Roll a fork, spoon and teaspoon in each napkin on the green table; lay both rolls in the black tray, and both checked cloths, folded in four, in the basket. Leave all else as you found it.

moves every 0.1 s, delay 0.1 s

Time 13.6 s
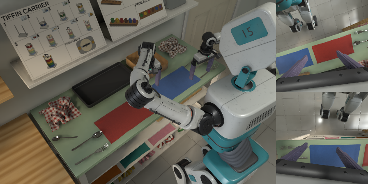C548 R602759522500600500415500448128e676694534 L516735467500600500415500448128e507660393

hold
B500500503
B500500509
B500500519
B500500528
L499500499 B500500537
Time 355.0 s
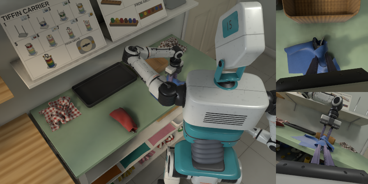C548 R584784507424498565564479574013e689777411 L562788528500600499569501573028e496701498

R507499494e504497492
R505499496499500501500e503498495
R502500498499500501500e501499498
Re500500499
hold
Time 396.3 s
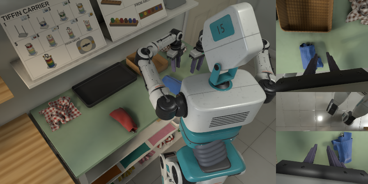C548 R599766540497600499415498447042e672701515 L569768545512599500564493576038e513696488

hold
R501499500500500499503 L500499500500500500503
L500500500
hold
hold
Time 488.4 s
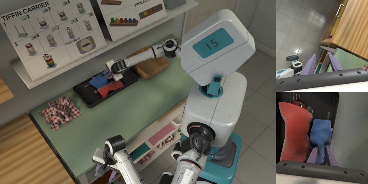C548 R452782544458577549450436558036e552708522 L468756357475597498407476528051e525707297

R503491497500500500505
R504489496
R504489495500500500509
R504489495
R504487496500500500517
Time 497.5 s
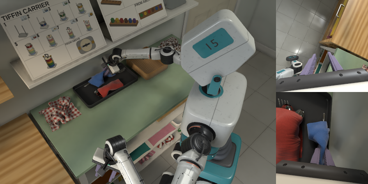C548 R446785548458587525448454572014e547715515 L468756357475597499407476528051e525707297

R500499500
R500498499501501500500
R501496499502501501500
R501495499502500501497
R501494499
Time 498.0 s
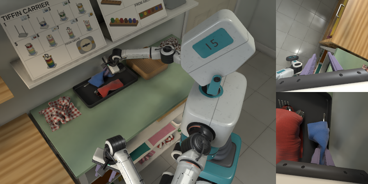C548 R447784548458587527449453572013e548714517 L468756357475597499407476528051e525707297

R501494498501500501500
R502493498502501501500
R502493497502501500500
R502493497502500500497
R502492496502500501500
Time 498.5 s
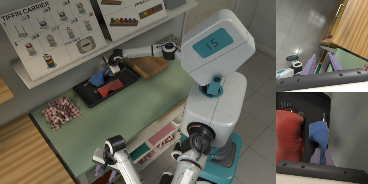C548 R448781547457585530450450571012e550711520 L468756358475597499407476528051e525707297

R503492496502500501500
R503492497502500500500
R502493497502500500500
R502493496
R502493497502501500500
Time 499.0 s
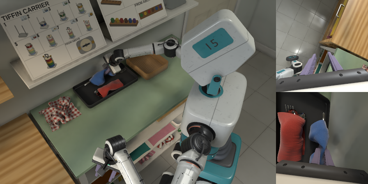C548 R449777545457584533450447569012e552708523 L468756358475597499407476528051e525707297

R502494498e501492500
R501496498501500501500
hold
hold
hold
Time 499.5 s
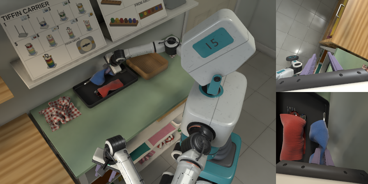C548 R450775544456583535451445568012e553705524 L468756358475597499407476528051e525706297

hold
hold
hold
R500499499
hold
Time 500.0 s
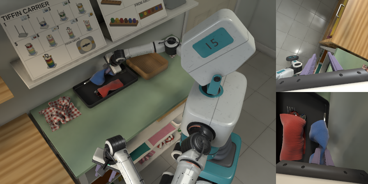C548 R450775544456583535451445568012e553705524 L468756358475597498407476528051e525706297

hold
hold
hold
hold
R500498500500500500497
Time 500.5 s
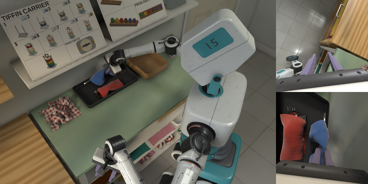C548 R450774544456583535451445568012e553705524 L468756358475597499407476528051e525706297

R501496499501500500500
R501494498
R502493498502500500500
R502492497
R502492497502501500500
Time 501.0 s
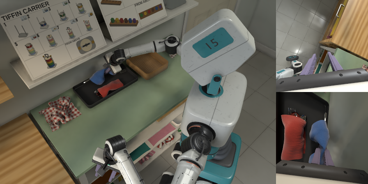C548 R450772543456582537451444567011e553703524 L468756358475597498407476528051e525706297

R502493497
R502492497502500501500
R502492498
R502492497502500500500
R502492497502500500500
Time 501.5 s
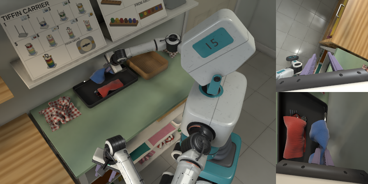C548 R451768541455580539452441565011e554700525 L468756358475597498407476528051e525706297

R502492497
R502494499501500500500
R501496499
hold
R500499499500500501497
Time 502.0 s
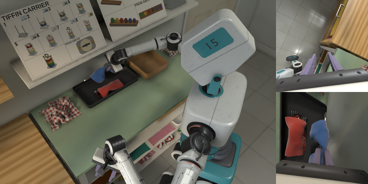C548 R452765540455579541452440564011e555698526 L468756358475597498407476528051e525706297

hold
hold
hold
R500500500
hold
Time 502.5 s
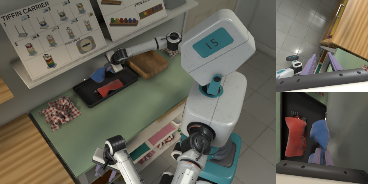C548 R452765540455579541452439564011e555698526 L468756358475597499407476528051e525706297

hold
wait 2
R501498499
R502497497
R504495496
R506493494500500499500
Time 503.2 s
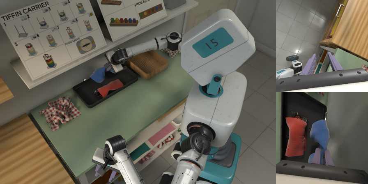C548 R452764540455579541453439564011e556698526 L468756358475597498407476528051e525706297

R507491492
R508490490
R509491490
R509492490499500499500
R511493488
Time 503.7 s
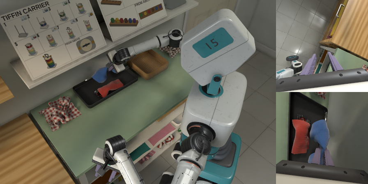C548 R456760535455579541452440564011e558694528 L468756358475597499407476528051e525706297

R513495486498500498500
R515497485
R517499484498500498500
R518500482498500498500
R518500482498500498500e506493503
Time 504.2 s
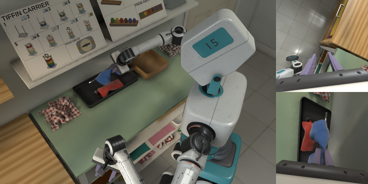C548 R464758527457582539450443565011e561691530 L468756358475597499407476528051e525706297

R518500482498500498500e505492502
R518500482498500498500
R518500482498500498500
R518500483497500497500
R518500483
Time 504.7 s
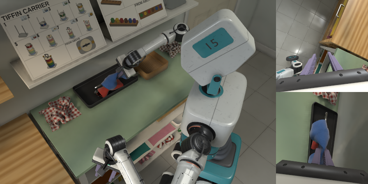C548 R474758517460584535449447567010e564688532 L468756358475597499407476528051e525706297

R518500482498500498500
R518500482498500498500
R518500484497499498500
R520501487497500498500
R521502490498500497500
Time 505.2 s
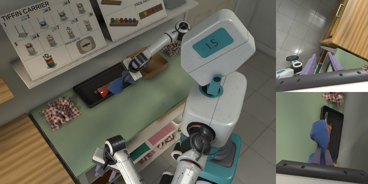C548 R484758508463587531446452569010e566687534 L468756357475597499407476528051e525706297

R522503494498500497500
R523503498498500498500
R525504500498500498500
R525504500498500498500e516498510
R525504500497500498500e517498509
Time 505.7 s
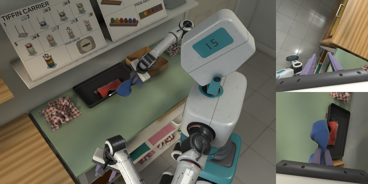C548 R496760505466590528444457571010e572687538 L468756358475597499407476528051e525706297

R525504501497499497500
R524504502498499497500
R524505501498500498500
R525505500498500498500
R525504501498500497500
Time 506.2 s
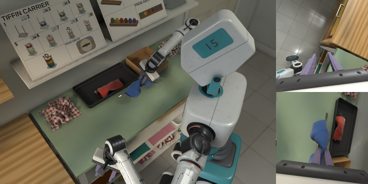C548 R510762505469592523442462572010e582688543 L468756357475597499407476528051e525707297

R524504503498500497500
R523505505498500498500
R523506507498500498500
R522506509498500498500
R521506511498500498500
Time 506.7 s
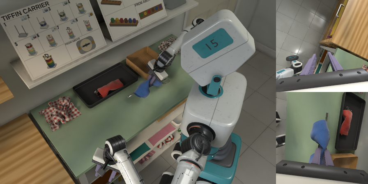C548 R523765507472594519441467574010e593690548 L468756358475597499407476528051e525707297

R521506512498500498500
R521505512498500498500e527505505
R521505512499500498500e527505504
R520506511499500498500e527508504
R519507511499500498500e525507502
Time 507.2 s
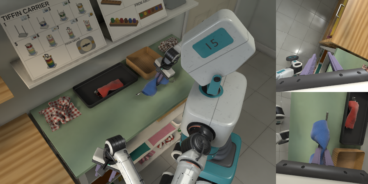C548 R535768514475596516440472575010e608694551 L468756358475597499407476528051e525707297

R516506511499500498500
R512506509
R508508508
R505509507
R503508506
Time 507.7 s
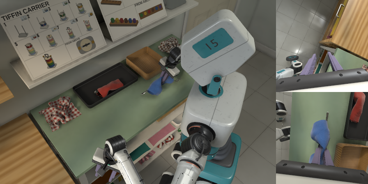C548 R543773519477596514439475575010e619698552 L468756357475597499407476528051e525707297

R502508506
R500508506
R499507506
R497506506500500501500
R496506506
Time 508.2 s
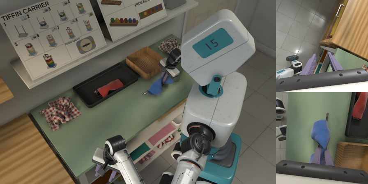C548 R543777522477596514439475575010e622701552 L468756358475597499407476528051e525707297

R496505506501500501500
R495504505
R495504505501500501500
R495505506501500501500
R496505505501500501500
